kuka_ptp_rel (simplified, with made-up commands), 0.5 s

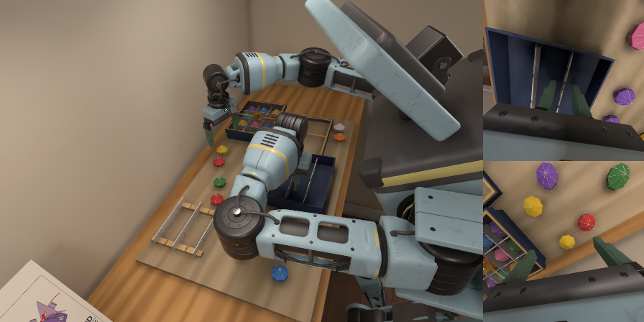R joints 130 13 -96 52 -80 92 -122, 659 -129 95, 0 0 -100, 33 94 0, 110. L joints 118 13 -84 111 88 -96 9, 393 -11 46, 0 -1 -100, 100 1 0, 30. Torso joints 347. Base. Camera 231 609 693, 34 -68 -65, -92 -38 -9

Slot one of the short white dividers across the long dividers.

R: PTP_REL {A1 0.00, A2 -0.07, A3 -0.01, A4 -0.05, A5 0.00, A6 0.01, A7 0.01}
L: PTP_REL {A1 2.20, A2 2.91, A3 3.09, A4 -0.22, A5 3.28, A6 -2.47, A7 -2.84}
